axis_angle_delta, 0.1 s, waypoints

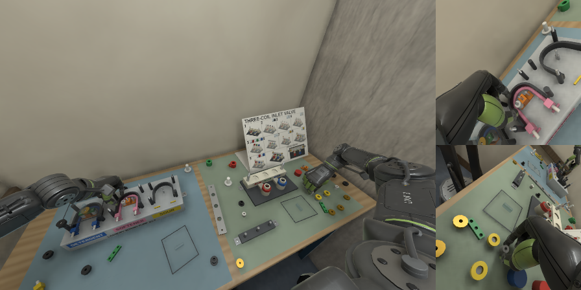R 318 -598 859, 0 0 -100, 0 100 0, 4, tips 15 31 125, 16 58 126, 6 43 74, -10 40 66, -21 39 60. L 538 200 956, 0 0 -100, -93 36 0, 13, tips 15 -27 124, 15 -67 125, 6 -44 66, -10 -42 59, -22 -41 54. Base. Camera 104 -34 1454, 73 -30 -61, -37 -93 0

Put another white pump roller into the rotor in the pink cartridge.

right position: 0.0 0.0 1.2; rotation: 0.69 0.46 -0.56 0.6; gripper: 0.0; thumb: 0.1 0.9 -0.3; index: 0.1 -0.8 -0.4; middle: 0.0 0.0 -0.2; ring: 0.0 0.0 -0.2; little: 0.1 0.0 -0.2
left position: -0.7 1.0 2.0; rotation: 0.08 0.01 1.00 5.9; gripper: 1.4; thumb: 0.0 0.2 0.0; index: 0.0 -0.1 0.0; middle: 0.0 0.0 0.4; ring: 0.0 0.1 0.4; little: 0.0 0.0 0.2
base: 0.0 0.0 0.0
